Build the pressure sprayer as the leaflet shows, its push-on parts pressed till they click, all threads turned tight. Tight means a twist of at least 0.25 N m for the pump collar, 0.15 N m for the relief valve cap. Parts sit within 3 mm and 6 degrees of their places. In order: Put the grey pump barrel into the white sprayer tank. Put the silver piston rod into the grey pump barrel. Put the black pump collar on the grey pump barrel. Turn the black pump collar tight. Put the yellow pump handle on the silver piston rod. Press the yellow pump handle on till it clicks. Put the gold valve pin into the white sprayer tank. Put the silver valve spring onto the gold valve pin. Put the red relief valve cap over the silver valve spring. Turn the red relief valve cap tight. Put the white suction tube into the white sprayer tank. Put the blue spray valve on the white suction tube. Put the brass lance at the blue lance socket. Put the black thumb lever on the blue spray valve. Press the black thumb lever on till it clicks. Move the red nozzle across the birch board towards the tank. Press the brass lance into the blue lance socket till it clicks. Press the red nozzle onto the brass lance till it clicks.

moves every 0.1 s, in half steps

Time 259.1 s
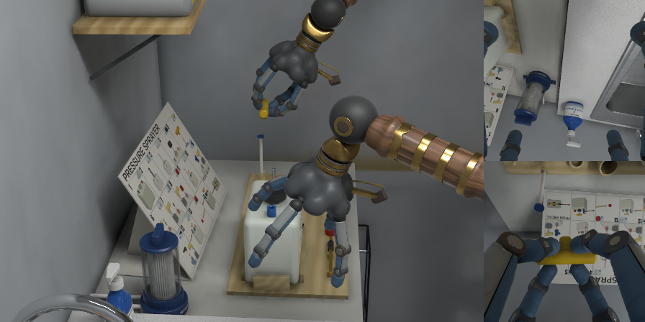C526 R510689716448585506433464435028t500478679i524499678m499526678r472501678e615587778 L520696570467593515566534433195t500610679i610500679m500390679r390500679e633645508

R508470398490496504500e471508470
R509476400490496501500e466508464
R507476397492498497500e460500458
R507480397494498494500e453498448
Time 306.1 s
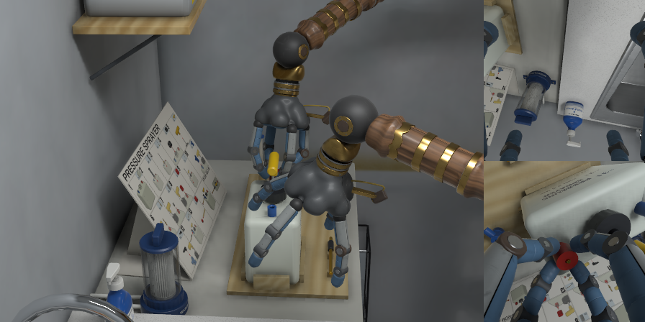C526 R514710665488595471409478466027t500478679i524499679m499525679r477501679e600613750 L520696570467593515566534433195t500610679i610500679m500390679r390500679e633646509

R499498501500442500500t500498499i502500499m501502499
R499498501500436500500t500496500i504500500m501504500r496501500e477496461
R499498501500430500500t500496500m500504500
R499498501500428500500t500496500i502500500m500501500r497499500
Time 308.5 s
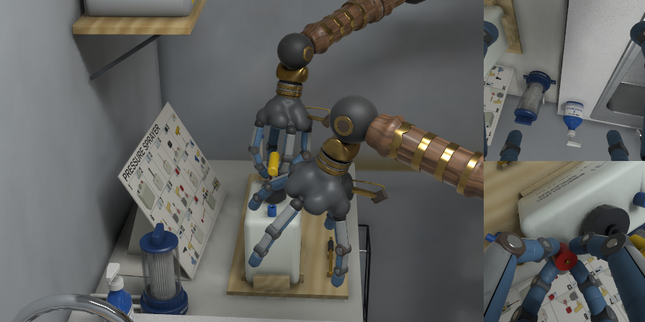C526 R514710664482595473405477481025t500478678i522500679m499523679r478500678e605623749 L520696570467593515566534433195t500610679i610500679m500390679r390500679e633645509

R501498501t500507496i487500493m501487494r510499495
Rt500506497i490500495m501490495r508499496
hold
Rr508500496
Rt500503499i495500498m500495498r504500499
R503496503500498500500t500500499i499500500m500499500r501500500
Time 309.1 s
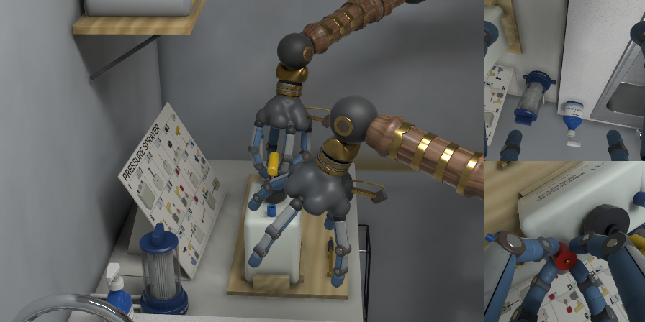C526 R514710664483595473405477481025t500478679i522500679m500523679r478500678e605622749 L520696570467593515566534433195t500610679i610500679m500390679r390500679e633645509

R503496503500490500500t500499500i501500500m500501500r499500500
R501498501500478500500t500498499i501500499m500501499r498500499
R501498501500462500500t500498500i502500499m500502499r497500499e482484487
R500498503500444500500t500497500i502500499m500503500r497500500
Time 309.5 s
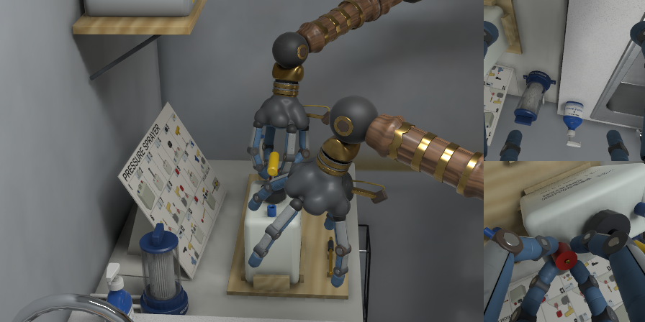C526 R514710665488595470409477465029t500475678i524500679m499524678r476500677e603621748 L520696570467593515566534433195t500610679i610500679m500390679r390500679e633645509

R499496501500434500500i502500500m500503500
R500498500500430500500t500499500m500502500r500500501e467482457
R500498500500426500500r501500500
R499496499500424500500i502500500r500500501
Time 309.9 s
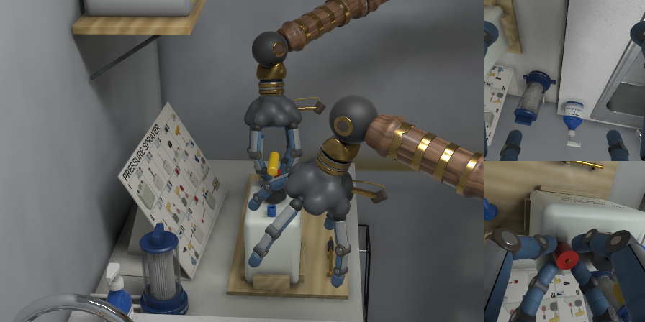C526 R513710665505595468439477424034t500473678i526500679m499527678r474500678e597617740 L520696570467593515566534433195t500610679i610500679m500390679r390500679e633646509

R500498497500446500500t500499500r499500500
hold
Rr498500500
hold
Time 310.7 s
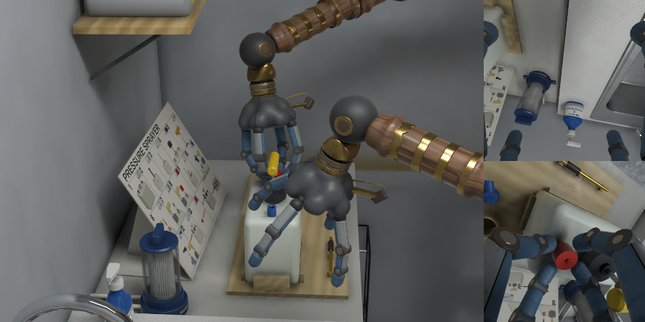C526 R513710665512595470459477412034t500473679i528500679m500527679r473500679e594616734 L520696570467593515566534433195t500610679i610500679m500390679r390500679e633646508

R504498502499506501500t500504500i495500500m500495500r505500500
R506498503499514501500t500506500i494500500m500494500r506500500
R507498502500532500500t500501499i499500499m500494499r506500499e509500521
R507498502500552500500t500502499i497500499m500497499r502500499
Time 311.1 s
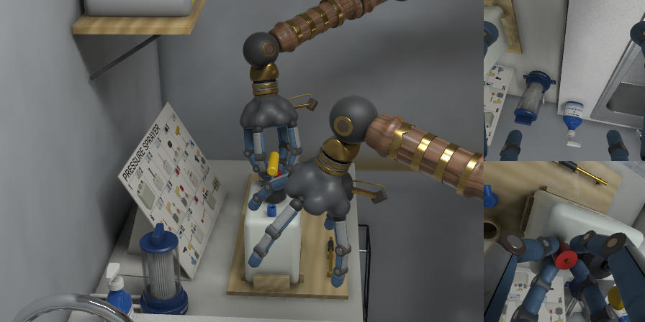C526 R513710665508595469448477418027t500477680i524500680m500523680r477500680e596616738 L520696570467593515566534433195t500610679i610500679m500390679r390500679e633646508

R508500500500564500500t500505497i492500496m500492495r507500496
R510500502500570500500t500509495i486501493m499487492r512499493e540542533
R508500500500574500500t500511495i484501492m499484491r515499492e553574518
R507498499499576501500e562598496
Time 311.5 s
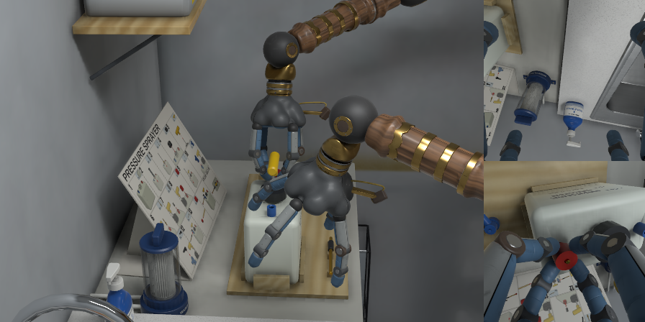C526 R514710665491595469414477455024t500478678i522499679m500522679r478501679e605626746 L520696570467593515566534433195t500610679i610500679m500390679r390500679e633646509

R507496499499562501500r514498492e553588483
R506498500499532501500t500509495
hold
Rt500507496i488501494m500487493r512498494
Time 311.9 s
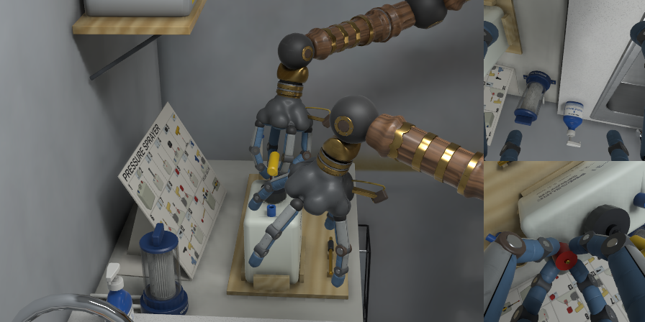C526 R514710665483595472405477481024t500478678i522500679m500522679r478501678e612637744 L520696570467593515566534433195t500610679i610500679m500390679r390500679e633646509

R500496500500500500500t500506497i490502495m500489495r509498496
Rt500507497i489502494m500488494r511498495
Rt500509496i487502493m500487493r513498494
Rt500507497i490502495m500490495r510498495
Rt500504498i494501497m500494497r506499497
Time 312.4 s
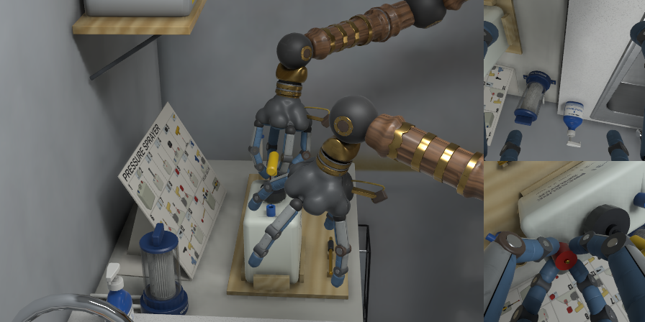C526 R514710665483595473404477481024t500478679i522500679m500522679r478500679e612637744 L520696570467593515566534433195t500610679i610500679m500390679r390500679e633646509

R504498502499498501500t500500499i499500500m500499500r501500500
R504498502499490501500t500499500i501500500m500501500r499500500
R501498501500480500500t500498500i501500500m500502500r498500500
R500498500500464500500t500498500i502500500r498500500e476472495
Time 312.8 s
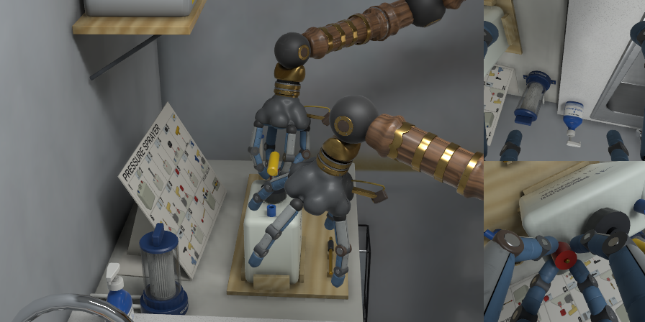C526 R514710665485595471406477474028t500476679i524499679m499523679r476500679e611636744 L520696570467593515566534433195t500610679i610500679m500390679r390500679e633646509

R499498501500444500500t500498500i502500500m500503500r497500500
R497498503500430500500t500497500i503500500m500503500r497501500
R499498501500424500500e454460464
R500496500500422500500t500499500m500502500
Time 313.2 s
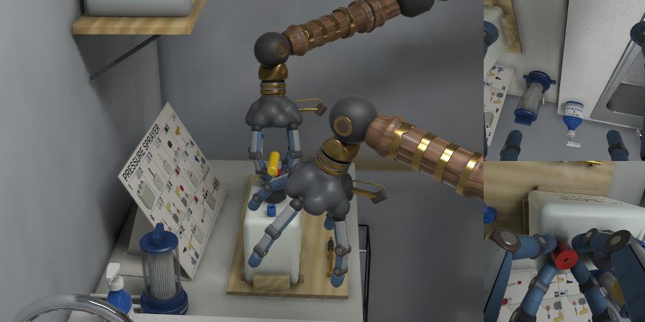C526 R513710665503595468435477427034t500472679i527500679m499526679r473500679e603628740 L520696570467593515566534433195t500610679i610500679m500390679r390500679e633646509

R500496500500424500500m500502500r499500500
R501498499500452500500
R503496500501482501500
hold
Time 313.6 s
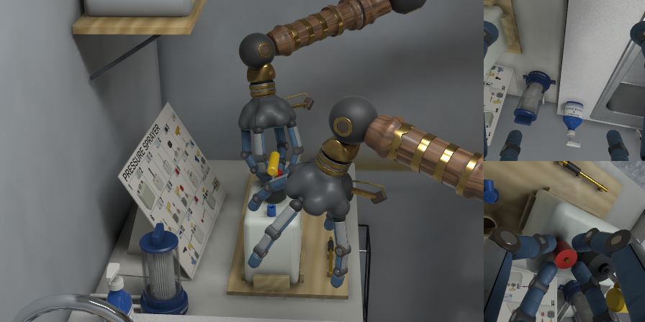C526 R513710664512595470460477411036t500472679i527500679m499528679r472500679e597624732 L520696570467593515566534433195t500610679i610500679m500390679r390500679e633646509

hold
hold
hold
R503500497499502499500t500505500i494500500m501494500r505500500
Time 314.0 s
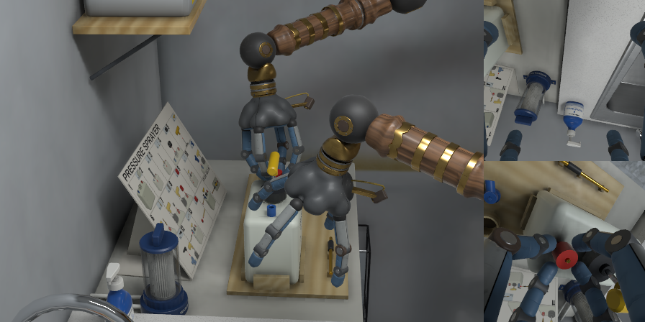C526 R513710665512595470459477412036t500472679i527500679m499528679r472500679e597623732 L520696570467593515566534433195t500610679i610500679m500390679r390500679e633646509

R504500496499504499500
R506500497500506500500t500505500i494500500r506500500
R504498499499512501500t500500499i498501499m500494499r506500499
R506498500499532501500m500494500r503500500e514510520
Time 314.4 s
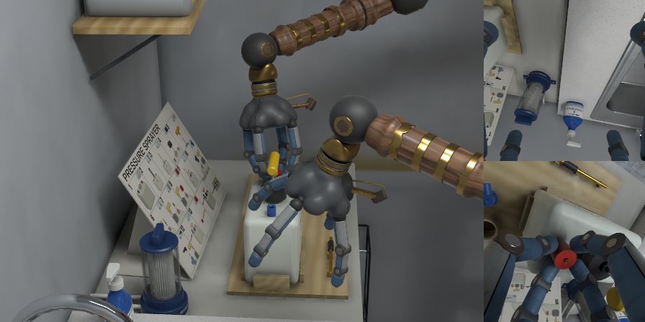C526 R513710664510594469452477416027t500475679i524499680m500521679r478500680e598624733 L520696570467593515566534433195t500610679i610500679m500390679r390500679e633646509

R507500499500554500500t500500499r501500499
R510500499500570500500t500506498i492500497m500495497r506500497e548556524
R511500497500578500500t500510497i487500494m500491494r512499494e566592503
R510500499500582500500t500513495i483500492m500486491r517499491e568596487
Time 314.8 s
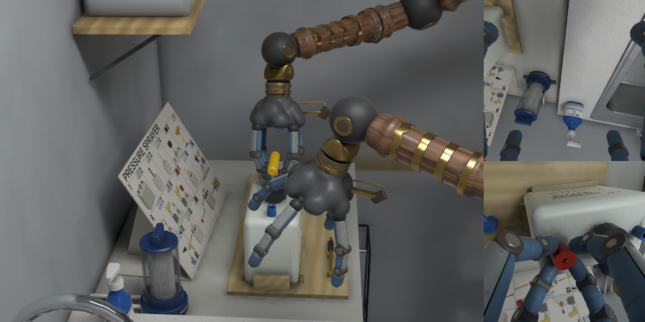C526 R514710664493595469415478452024t500476679i522500679m500520679r478501679e608636739 L520696570467593515566534433195t500610679i610500679m500390679r390500679e633645509

R509500497500580500500
R506500497499554501500
R503498497499522501500t500510495
hold
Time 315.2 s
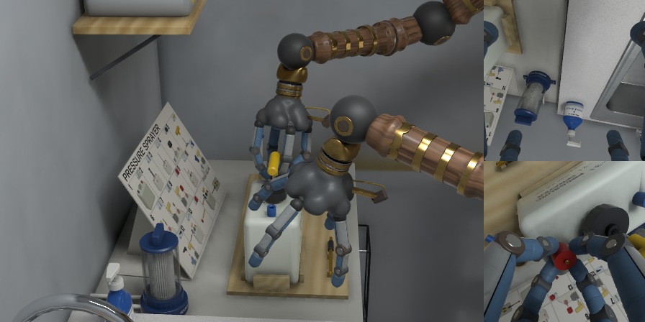C526 R514710664483595473404477482024t500477679i521500679m500520679r478501679e616646737 L520696570467593515566534433195t500610679i610500679m500390679r390500679e633646509

hold
hold
hold
R506498500499496501500t500509496i487499494m500487493r514499494
R506498500500492500500t500504498i494499497m500495497r506499497
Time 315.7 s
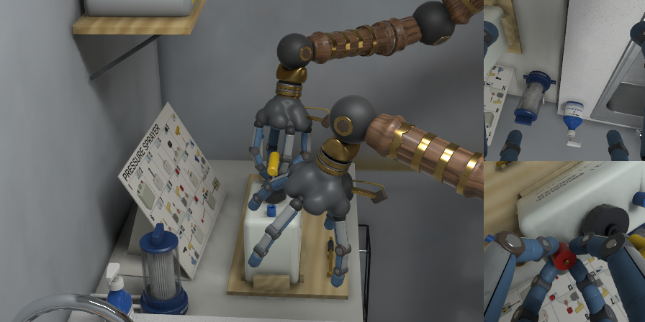C526 R514710664483595472404477481024t500477679i521500679m500520679r478501679e616646737 L520696570467593515566534433195t500610679i610500679m500390679r390500679e633646509

R504498499500484500500t500499500i501500500m500501500r499500500
R501498499499472501500t500499500
R500498500499448501500t500498500i502500500m501501500r499500500
R499500501500428500500t500498500i503500500m501502500r499501500
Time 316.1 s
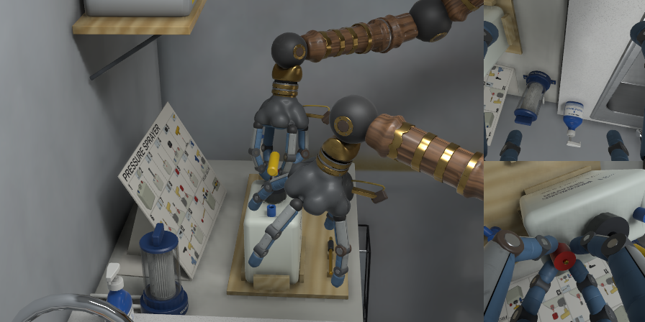C526 R514710664490595469411477460028t500475679i523501679m499522679r475500680e613642737 L520696570467593515566534433195t500610679i610500679m500390679r390500679e633646509

R499500501500420500500t500496500i504500500m501504500r497501500e441438482
R499498499500418500500r497501499
R496494501499420501500t500499500r497500499
R500496500499446501500i502499500m500503500r499500500
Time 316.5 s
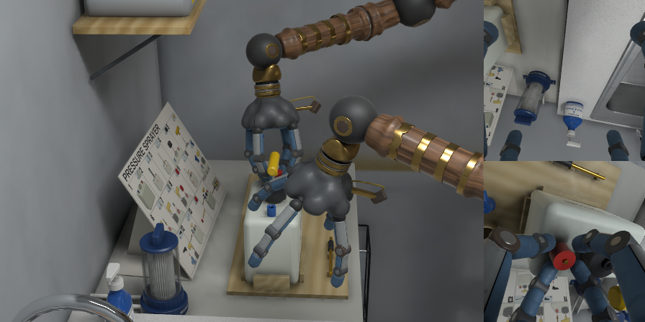C526 R513710664509594468451477416035t500471679i526501679m500526679r473501679e601631731 L520696570467593515566534433195t500610679i610500679m500390679r390500679e633645509

R504496502500480500500
Rr500499500
hold
hold
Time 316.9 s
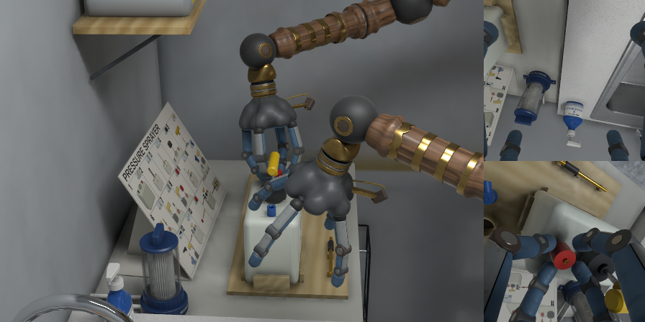C526 R514710664512594469459477412036t500472679i528500679m500528679r472500679e599629730 L520696570467593515566534433195t500610679i610500679m500390679r390500679e633645509

hold
R501500499
hold
hold
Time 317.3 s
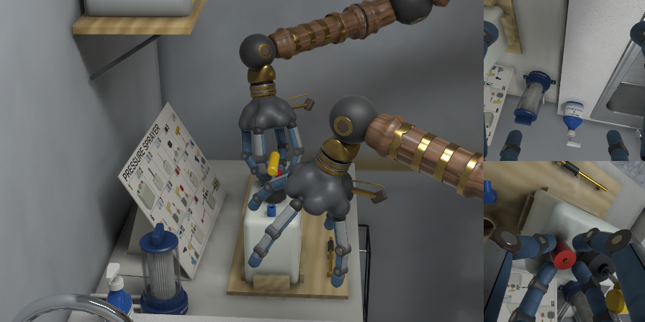C526 R513710664512594469458477412036t500472679i528500679m500528679r472500679e599629729 L520696570467593515566534433195t500610679i610500679m500390679r390500679e633645509

R504498502
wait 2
Rt500506500i495500500m500494500r505500500
R503498500500502500500i494500500
R504498502500506500500t500506500i494500500m500494500r505500500
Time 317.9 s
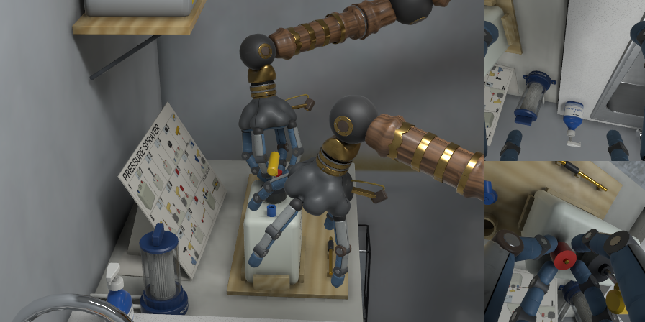C526 R514710664512594469458477412030t500475680i525500680m500524680r475500679e599629729 L520696570467593515566534433195t500610679i610500679m500390679r390500679e633645509

R504498502500512500500t500500499i493500499m500493499r506500500e503500506
R506498500500532500500i498500499m500493499r501500499
R507500499500552500500t500505498i496500498m500497498r503500498
R508500500500568500500t500511496i491501495m500493496r508499495e549556520
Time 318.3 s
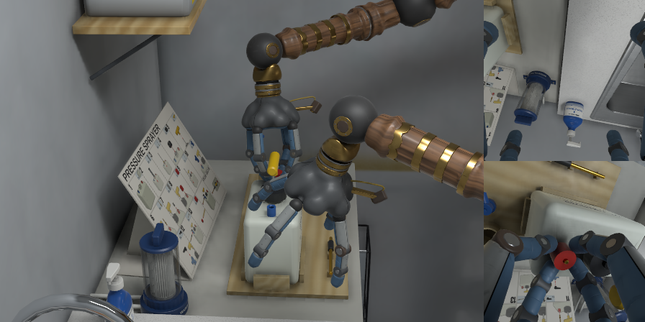C526 R514710664505595468438477425026t500474680i522499680m500520680r476501679e604633734 L520696570467593515566534433195t500610679i610500679m500390679r390500679e633646509

R508500500500578500500t500514494i486501493m499489493r514499493
R508500500499582501500t500514494i484500492m499485492r516498492
R509498497499580501500
R506498497500554500500
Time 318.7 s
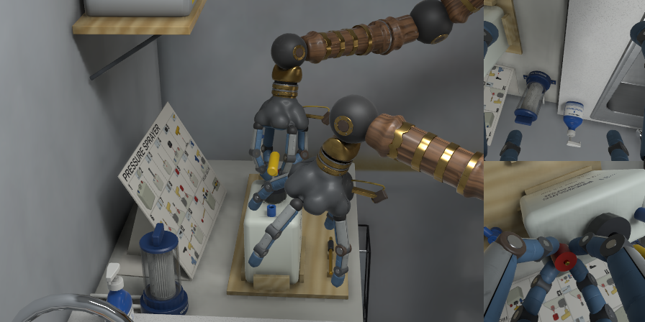C526 R514710664486595471406477473023t500477680i521500679m500520679r477501679e615646736 L520696570467593515566534433195t500610679i610500679m500390679r390500679e633646508

R503498497500522500500
hold
hold
R504498499499496501500t500510495i488499494m500487493r513498494
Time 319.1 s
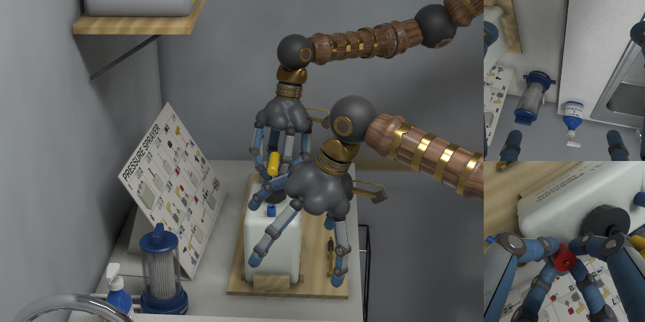C526 R514710664483595473404478482023t500477680i521500679m500520679r477501679e617647736 L520696570467593515566534433195t500610679i610500679m500390679r390500679e633646509

R504498499499492501500t500504498i495500498m500494498r506499498
R503496500500482500500t500499500i501500500m500501500r499500500
R501498499500470500500t500499500
R500498500499448501500t500498499i502500499m500502499r498500499
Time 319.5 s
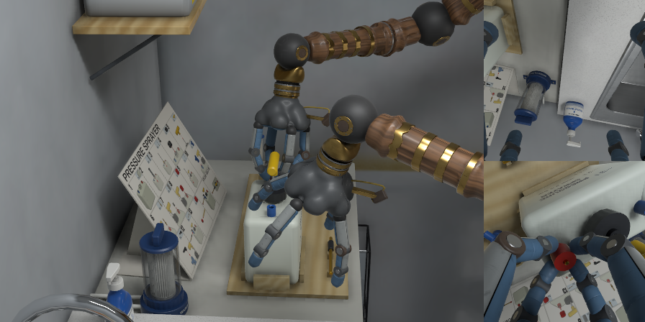C526 R514710664486595471406478473026t500476680i522501680m499522680r476501679e615645736 L520696570467593515566534433195t500610679i610500679m500390679r390500679e633646509

R499498501499428501500t500498499m501502499r499500499
R499498501500420500500t500496500i505500500m501505500r497500500e441440482
R497498500500418500500t500496500i505499500m501505500r496500500e436430473
R496496501500420500500t500498499m500504500
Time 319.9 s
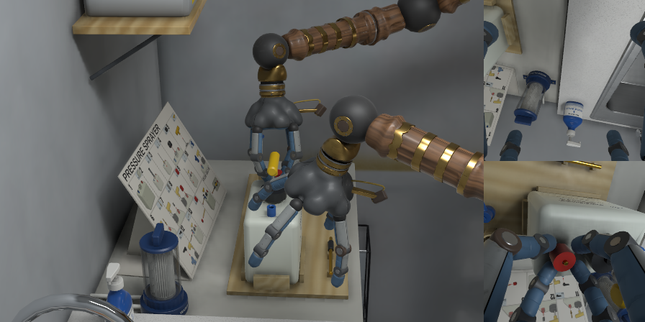C526 R514711664505595468439477424035t500472680i526501679m500526679r472501679e604634733 L520696570467593515566534433195t500610679i610500679m500390679r390500679e633646509

R500496500500446500500t500500499r499499500
Rr501499500
R506496503t500501500
R504498504499500501500r501500500
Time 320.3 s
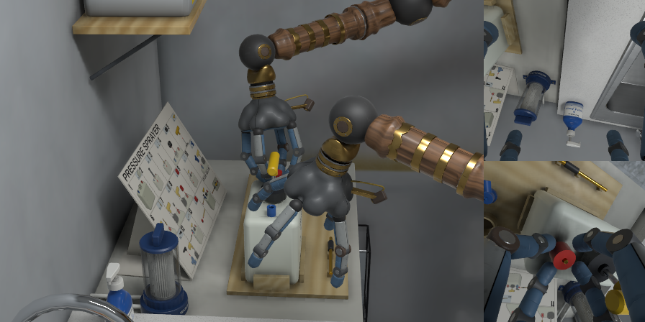C526 R513710664512594470459477412037t500471679i528500679m500528679r471500679e599630729 L520696570467593515566534433195t500610679i610500679m500390679r390500679e633645509

hold
R503498500
Rt500501500i499500500m500498500r501500500
R504496499t500505500i495500500m500495500r505500500
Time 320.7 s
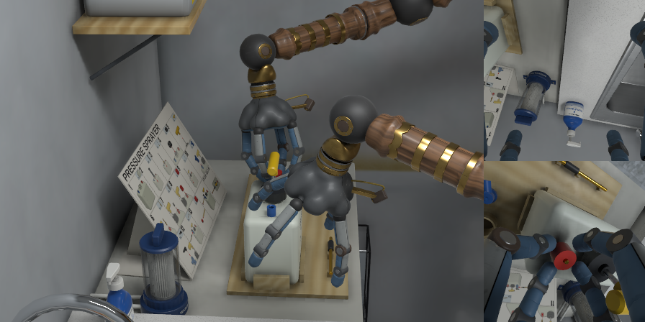C526 R513710664512594469459476412036t500472679i528500679m500528679r472500679e600630729 L520696570467593515566534433195t500610679i610500679m500390679r390500679e633645509

R506496500503502500500
R506496500503506500500t500499500i495500500m500495500r505500500
R504496499500510500500t500498500i495500500m500495500r505500500
R507498499500526500500i495500500m500495500r501500500
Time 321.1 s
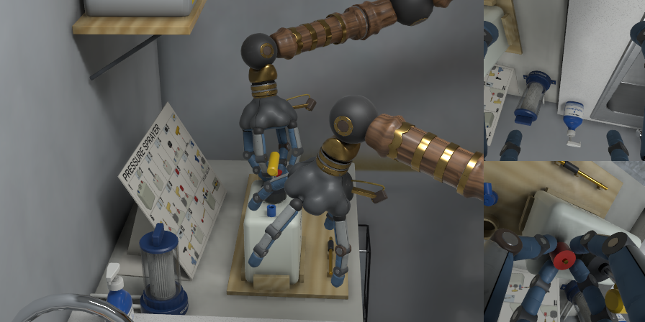C526 R514710664511595470455478414030t500473679i523500679m500522679r476500680e600630730 L520696570467593515566534433195t500610679i610500679m500390679r390500679e633645509

R508498500500548500500i499500500m500495500
R508500500500566500500m500497500e545550521
R510500502500578500500t500505498i494500497m500494497r509499496
R510500502500582500500t500509496i488500494m500490494r514499494
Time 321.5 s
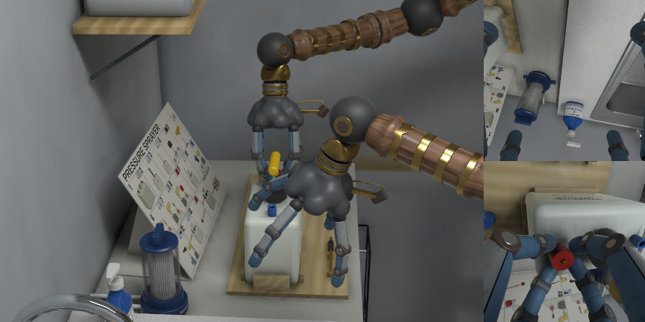C526 R514710664496595468421478443027t500473679i521500679m501519680r475502680e609640735 L520696570467593515566534433195t500610679i610500679m500390679r390500679e633646508

R508500500500582500500t500511494i484500491m499485491r518498491
R507498499499560501500t500510495
R506498500500526503500m499487492
Rt500508496i487500494m499489494r514497493
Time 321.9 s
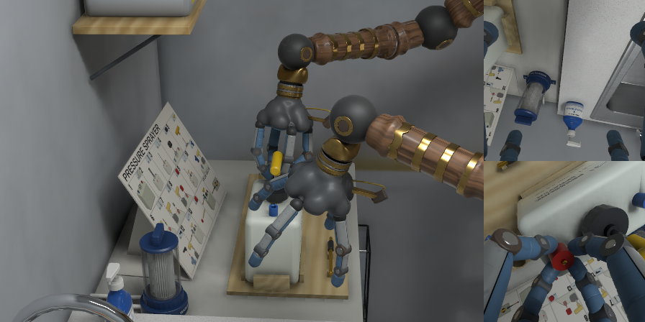C526 R514710664483595473404477481024t500474678i520500678m501518678r477502679e617648735 L520696570467593515566534433195t500610679i610500679m500390679r390500679e633646509

R503498500500500500500t500506497i490500495m499492495r512497494
hold
Rr512497495
Rt500503499i495500498m500496498r506498498
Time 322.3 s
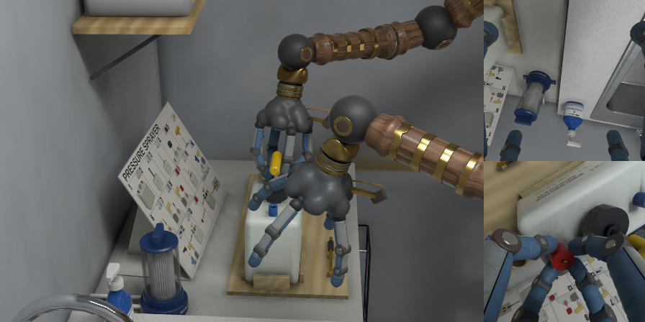C526 R514710664483595473404477481024t500474678i520500679m500518678r477502679e617648735 L520696570467593515566534433195t500610679i610500679m500390679r390500679e633646509

R504498502500496500500t500499500i500499500m500499500r501500500
R504498502500488500500i501500500m500501500r499500500
R501498501499478499500t500498500i502500500m500501500r499500500
R501498501499458499500t500498499i502500499m500502499r498500499
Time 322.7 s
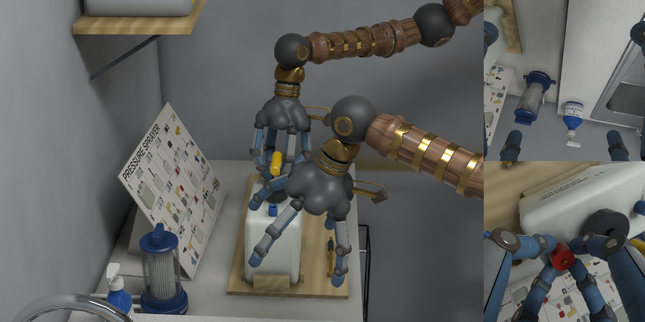C526 R514710664487595471408478469029t500472679i522500679m500520679r475502680e616646735 L520696570467593515566534433195t500610679i610500679m500390679r390500679e633646509

R499498501500434500500t500498500
R499498501499420501500t500499500m501501499r498500499
R499496501497414500500t500502500i501500500r499500500e440440472
R499496499499414499500e436430462
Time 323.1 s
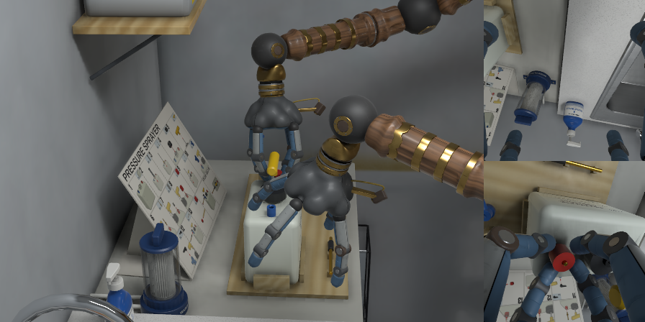C526 R514710664506594468442477422031t500472678i523500678m500522678r473502679e606637732 L520696570467593515566534433195t500610679i610500679m500390679r390500679e633646509

R500496500500438500500
R501496501501474501500i502500500m500501500r499500500
R504496502501494501500t500501500i503500500m500503500
hold
